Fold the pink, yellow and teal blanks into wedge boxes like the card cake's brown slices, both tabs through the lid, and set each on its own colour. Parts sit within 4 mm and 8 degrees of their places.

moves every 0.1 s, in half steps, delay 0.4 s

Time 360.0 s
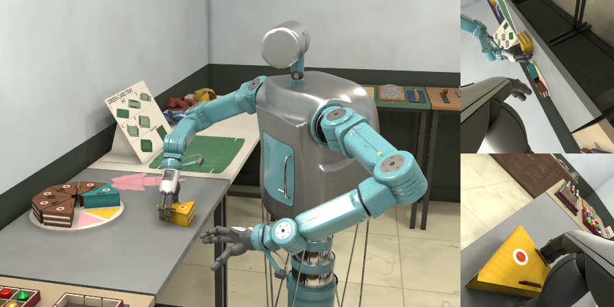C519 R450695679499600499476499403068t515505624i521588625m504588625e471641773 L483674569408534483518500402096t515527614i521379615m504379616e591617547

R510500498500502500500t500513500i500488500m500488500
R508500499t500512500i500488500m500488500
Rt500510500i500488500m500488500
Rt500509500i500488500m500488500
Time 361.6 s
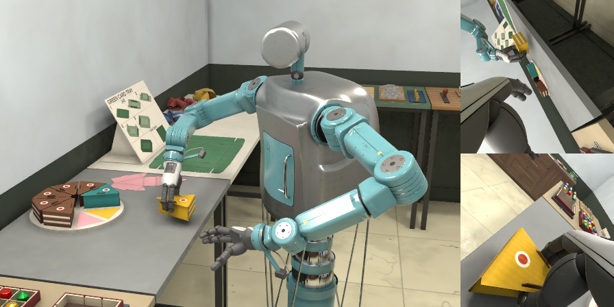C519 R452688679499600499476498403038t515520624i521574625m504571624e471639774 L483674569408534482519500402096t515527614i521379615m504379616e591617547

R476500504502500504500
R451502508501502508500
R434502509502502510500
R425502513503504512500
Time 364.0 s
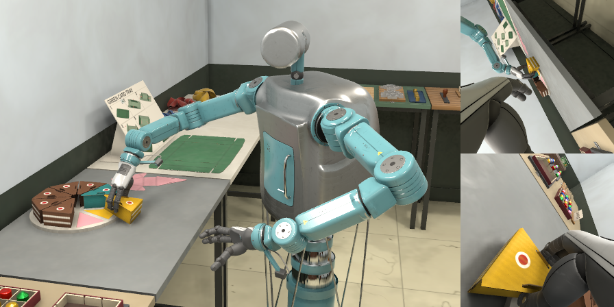C519 R408692686477597504471497404039t514518624i521575626m504571624e465638765 L483674569408534482519500402096t515527614i521379615m504379616e591617547

Rt501491500i500509500m500512501
hold
Rm500505500
hold
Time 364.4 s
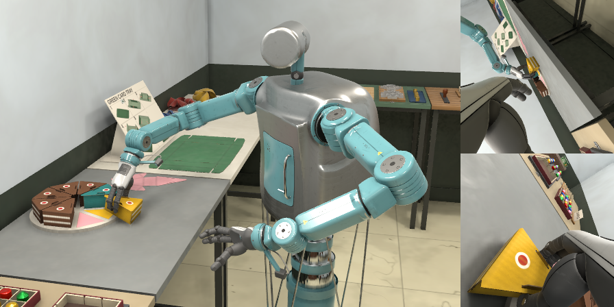C519 R408692686477597504471497404045t514516624i521578626m504574624e465638765 L483674569408534482519500402096t515527614i521379615m504379616e591617547

hold
hold
R500498500
R502496499
R502494499
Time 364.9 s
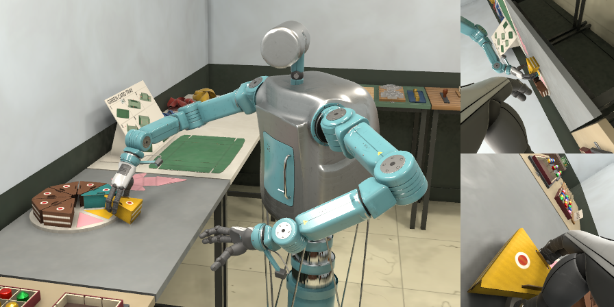C519 R408692686477597504471497404063t515508624i521586626m504586625e465638765 L483674569408534482519500402096t515527614i521379615m504379616e591617547

R502492499
R502488499
R504480500
R508466499
R525466493504496509500
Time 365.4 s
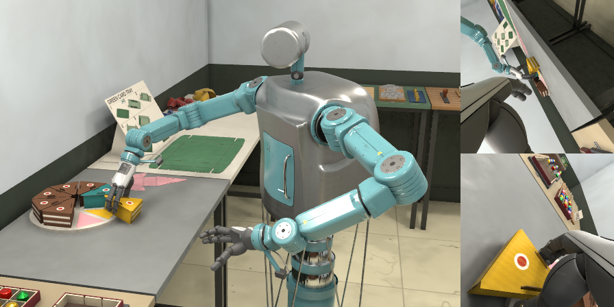C519 R408691686477597504471497404063t515508624i521586626m504586625e465638766 L483674569408534482519500402096t515527614i521379615m504379616e591617547

R551480487512488523500
R572500484516482532500
R579510481517480539500
R569522483515482535500
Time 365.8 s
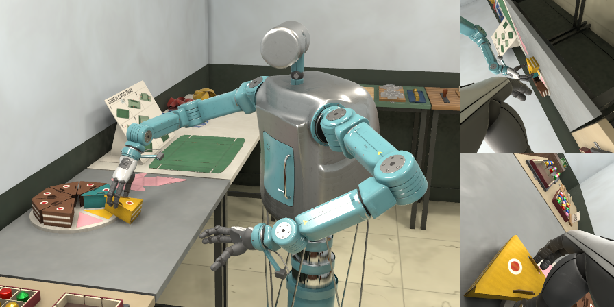C519 R409685685476597504471497404064t515508624i521586626m504586625e465637767 L483674569408534482519500402096t515527614i521379615m504379616e591617547

R548532486510486524500
R529542492506492515500
R515546495504494509500
R507536497
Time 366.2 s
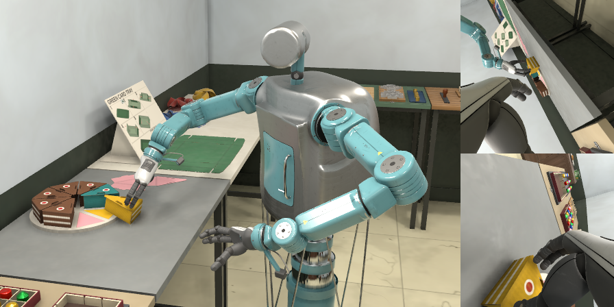C519 R423685682453588510483502401064t515508624i521586626m504586625e468638770 L483674569408534482519500402096t515527614i521379615m504379616e591617547

R502518499
hold
hold
hold
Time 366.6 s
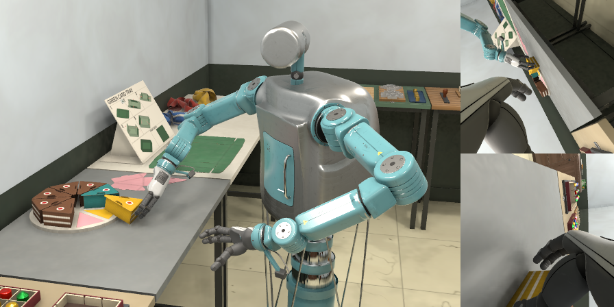C519 R429693681443582510489505401064t515508624i521586626m504586625e470643770 L483674569408534482519500402096t515527614i521379615m504379616e591617547

hold
R488500503
R479498507
R475496509
R476492506
R476490506
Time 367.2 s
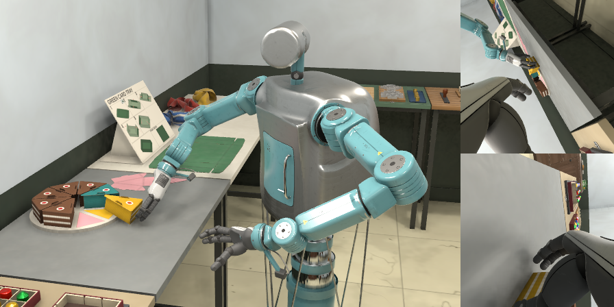C519 R429695681443582510489505401064t515508624i521586626m504586625e471644770 L483674569408534482519500402096t515527614i521379615m504379616e591617547

R476490506
R479490507
R476490506
R475494507
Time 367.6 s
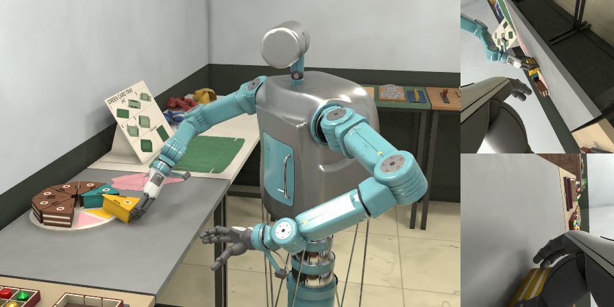C519 R424694682443582510489505401064t515508624i521586626m504586625e470643770 L483674569408534482519500402096t515527614i521379615m504379616e591617547

R475498507
R475498507
R472498506
R472500506
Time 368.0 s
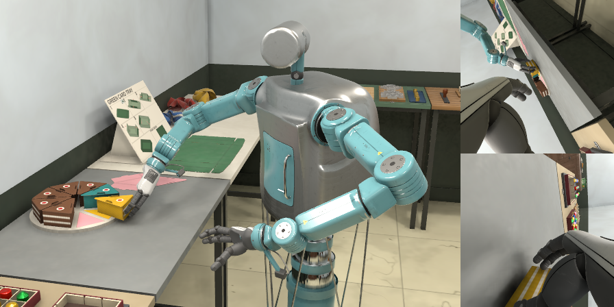C519 R420692683443582510489505401064t515508624i521586626m504586625e469641770 L483674569408534482519500402096t515527614i521379615m504379616e591617547

R475500507
R476500506
R480500504
R486500502
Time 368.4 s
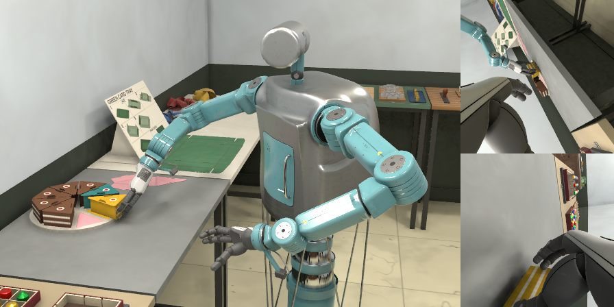C519 R414691684443582510489505401064t515508624i521586626m504586625e468640769 L483674569408534482519500402096t515527614i521379615m504379616e591617547

R492500501
hold
hold
hold
